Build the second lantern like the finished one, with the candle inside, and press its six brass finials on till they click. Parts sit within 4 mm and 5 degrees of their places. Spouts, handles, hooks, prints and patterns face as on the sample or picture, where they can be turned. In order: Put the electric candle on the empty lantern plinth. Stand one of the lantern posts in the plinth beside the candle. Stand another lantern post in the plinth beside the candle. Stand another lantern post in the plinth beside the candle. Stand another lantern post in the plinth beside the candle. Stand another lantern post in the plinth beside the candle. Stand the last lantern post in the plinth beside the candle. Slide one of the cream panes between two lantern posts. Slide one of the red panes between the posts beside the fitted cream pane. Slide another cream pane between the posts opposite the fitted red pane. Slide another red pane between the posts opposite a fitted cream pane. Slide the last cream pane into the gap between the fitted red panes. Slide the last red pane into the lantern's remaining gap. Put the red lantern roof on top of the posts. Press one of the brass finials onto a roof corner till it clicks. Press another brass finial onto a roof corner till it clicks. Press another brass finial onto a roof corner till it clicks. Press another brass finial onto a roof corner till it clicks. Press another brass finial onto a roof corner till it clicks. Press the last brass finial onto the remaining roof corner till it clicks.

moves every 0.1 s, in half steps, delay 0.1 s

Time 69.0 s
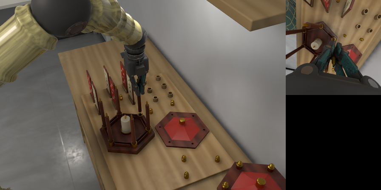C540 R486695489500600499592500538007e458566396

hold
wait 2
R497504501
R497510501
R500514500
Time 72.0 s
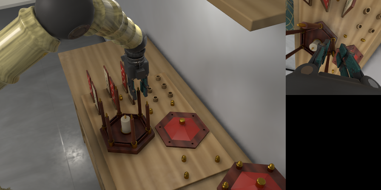C540 R486693489501600500592500538032e457564395

R496420514e484472483
R491438530
R484468553
R477492577
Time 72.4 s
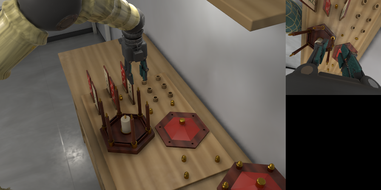C540 R485678494501600500593500538042e454560396

R473514591
R473528596
R473540591e496538584
R475548581
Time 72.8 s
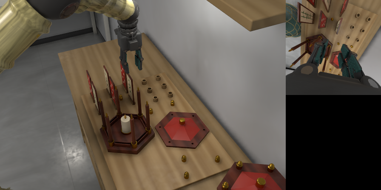C540 R479681513500600499593500538042e452565414

R482552557
R489550533
R496540514
R501526503
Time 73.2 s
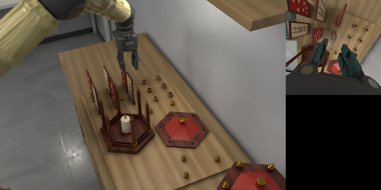C540 R475692524500600499593500538042e452572425

R501512498
hold
hold
hold
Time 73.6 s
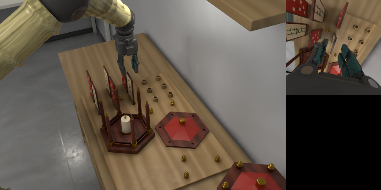C540 R475695524500600500592500538042e452573425

hold
R499508502500502500480
R497518501
R497536501
R500548500e512528512
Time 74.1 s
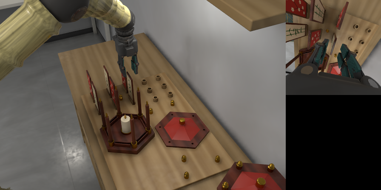C540 R475697524500600500593500537021e452575426

R500552500
R500546500
R497536501
R497522501
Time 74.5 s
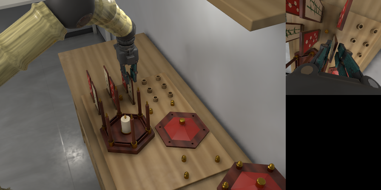C540 R475708524500600500593500537022e454580429

R500510500
R500504500
hold
R498500499500500500478
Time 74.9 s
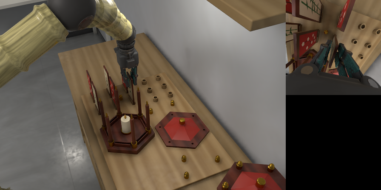C540 R475710524500600500593500537022e454581430

hold
R500500500
hold
hold
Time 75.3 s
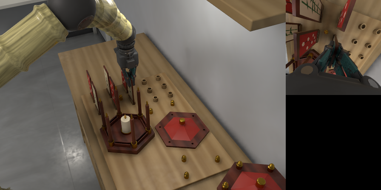C540 R475710524500600500593500537005e454581430

hold
R500494500
R500482500
R501460498
R506438494
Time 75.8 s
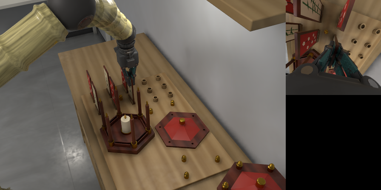C540 R475708524500600500593500537005e454579428

R514420488e497464463
R523410477e500462451
R531404468e498458445
R534404462e497458442
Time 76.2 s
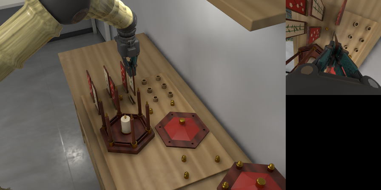C540 R479690520501600500593499537005e453570418

R533408457e499460441
R533410452e497462440
R531414444e495464434
R529422433
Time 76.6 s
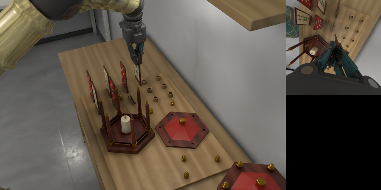C540 R487670511500600500593500537005e452561404

R524434421
R519450411
R508466409
R499474417e495482420
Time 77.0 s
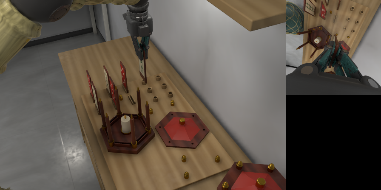C540 R492657493501600500593499537005e451554386

R493486435
R490506454
R492532474
R496560491
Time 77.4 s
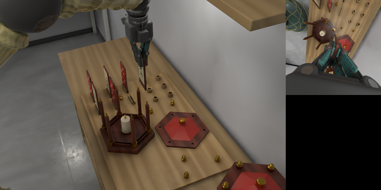C540 R490656480501600500593499537005e451553376

R499582497
R500596500e527534521
R499598502e528538524
R499598502e526538527
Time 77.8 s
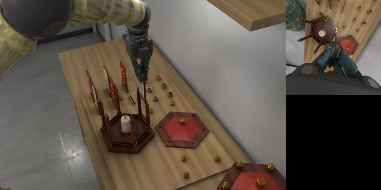C540 R490674479500600499593500537005e456559381

R498588499e522536525
R498574499
R500554500
R499536502
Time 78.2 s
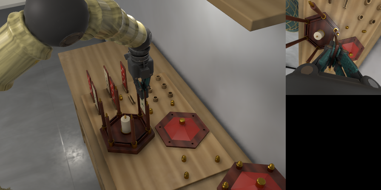C540 R490693479500600499593500537005e460566386

R499518502
R498508499
hold
hold
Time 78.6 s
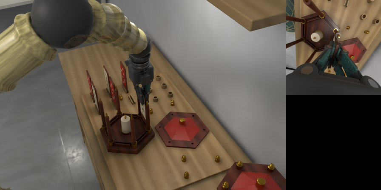C540 R490697479500600500593500537005e460567387

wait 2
R500502500500498500500
R500506500
R499510502
R499510502
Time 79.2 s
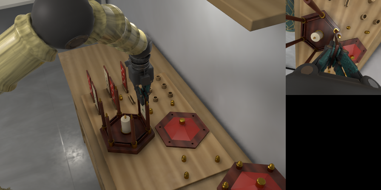C540 R491698479500600500593500538005e461568387

R498512499
R498516499
R500520500
R499520502
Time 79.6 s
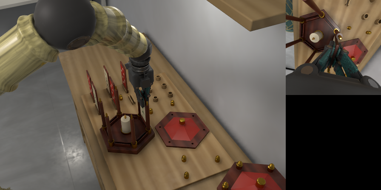C540 R490701479500600500593500538005e461569389

R499518502
R499514502
R500508500
R498504499
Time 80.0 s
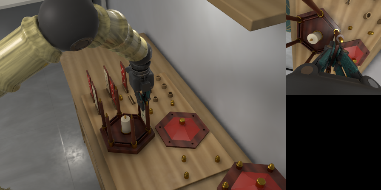C540 R490705479500600500592500538005e462571390

hold
hold
hold
R500502500499500502510
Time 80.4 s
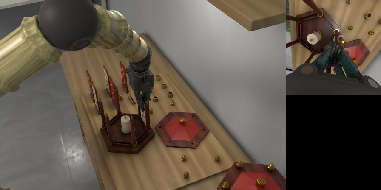C540 R490705479501600500592500538005e462571390

hold
hold
hold
R499496502
